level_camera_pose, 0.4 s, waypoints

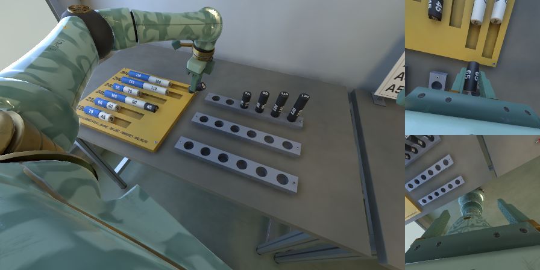R 272 117 112, 0 100 0, 79 0 -61, 110. L -26 388 541, -20 98 9, 40 0 92, 29. Base. Head 38 52. Camera 471, 0 79 62, 100 0 0
R568529278500600500579500439110 L493597385480598509540500592029 B500500500 E500500

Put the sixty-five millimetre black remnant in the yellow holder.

L480600387444579525540500592000
